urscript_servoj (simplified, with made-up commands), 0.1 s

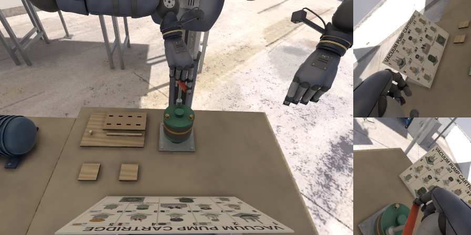R joints 86 17 -98 130 45 -77 81, 359 67 1093, 0 0 -100, 78 62 0, 62, tips 16 -6 124, 15 97 126, 6 45 63, -10 43 56, -22 42 51. L joints 40 102 -45 125 93 -44 3, 419 371 1150, 1 -1 -100, -91 42 -1, 15, tips 17 -26 106, 17 -68 108, 7 -44 74, -10 -40 66, -21 -39 59. Torso joints 839. Base. Camera 865 143 1490, -65 -11 -75, -23 97 6
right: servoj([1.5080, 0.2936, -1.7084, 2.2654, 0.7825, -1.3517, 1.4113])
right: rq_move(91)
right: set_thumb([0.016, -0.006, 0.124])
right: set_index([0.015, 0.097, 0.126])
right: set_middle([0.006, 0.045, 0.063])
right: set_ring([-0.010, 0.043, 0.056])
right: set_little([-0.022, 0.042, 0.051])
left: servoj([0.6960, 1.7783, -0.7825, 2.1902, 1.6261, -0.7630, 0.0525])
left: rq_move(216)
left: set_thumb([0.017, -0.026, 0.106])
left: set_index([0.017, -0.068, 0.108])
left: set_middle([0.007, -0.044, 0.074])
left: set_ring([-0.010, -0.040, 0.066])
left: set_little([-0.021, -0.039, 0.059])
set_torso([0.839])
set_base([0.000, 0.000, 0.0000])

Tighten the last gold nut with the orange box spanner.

right: servoj([1.5076, 0.2944, -1.7089, 2.2655, 0.7855, -1.3517, 1.4098])
right: rq_move(132)
right: set_thumb([0.016, 0.014, 0.126])
right: set_index([0.015, 0.083, 0.128])
right: set_ring([-0.011, 0.043, 0.056])
left: servoj([0.6961, 1.7792, -0.7827, 2.1913, 1.6259, -0.7625, 0.0532])
left: rq_move(215)
left: set_thumb([0.017, -0.026, 0.107])
set_base([0.000, 0.000, -0.0001])
